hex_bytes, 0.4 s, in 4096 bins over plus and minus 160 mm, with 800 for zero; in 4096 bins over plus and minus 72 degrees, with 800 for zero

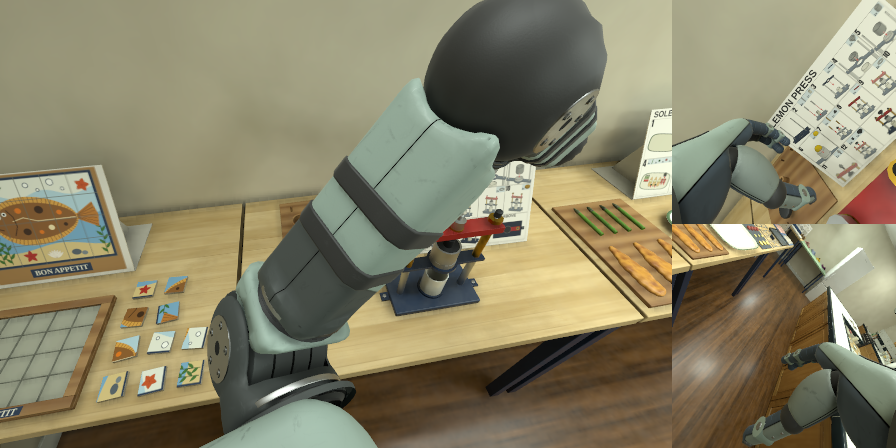R 446 370 -117, 0 100 0, 100 0 0, 81, tips 13 -8 103, 20 86 105, 5 88 106, -9 34 55. L 257 377 479, -3 100 5, 16 6 -98, 55, tips 12 -6 105, 20 -73 105, 5 -73 105, -9 -34 55. Base. Head 65 46. Camera 1553, 0 72 69, 100 0 0

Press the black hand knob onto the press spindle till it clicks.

8047FF8008008008000008008008008008008008008008008008008004575FB9D97C08128030D47FF84F8018017B28028017B6801800800800800800800800800
